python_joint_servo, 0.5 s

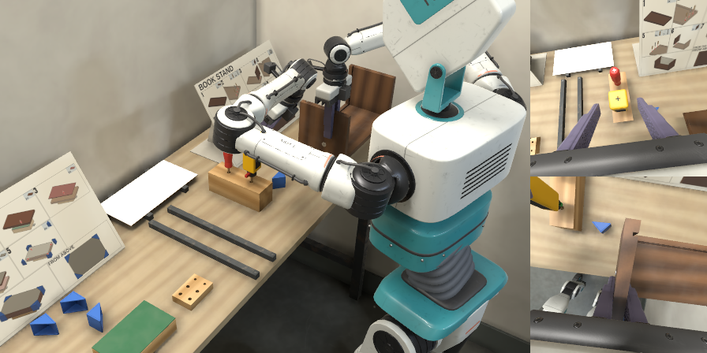R joints 116 25 -116 93 113 -75 45, 477 -112 1003, 0 0 -100, 25 -97 0, 16. L joints 101 25 -93 101 70 -90 91, 550 100 1044, 48 13 -87, 26 -97 0, 75. Torso joints 388. Base. Camera -538 1021 1947, 61 -53 -59, -65 -76 0
right.servo_j([2.021, 0.438, -2.023, 1.628, 1.975, -1.313, 0.789])
right.gripper.move(0.016)
left.servo_j([1.765, 0.433, -1.625, 1.767, 1.225, -1.577, 1.590])
left.gripper.move(0.075)
torso.move(0.388)
base.move(0.000, 0.000, 0.000)

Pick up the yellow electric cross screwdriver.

right.servo_j([2.038, 0.411, -2.032, 1.634, 1.958, -1.331, 0.818])
right.gripper.move(0.000)
left.servo_j([1.651, 0.427, -1.687, 1.693, 1.097, -1.469, 1.574])
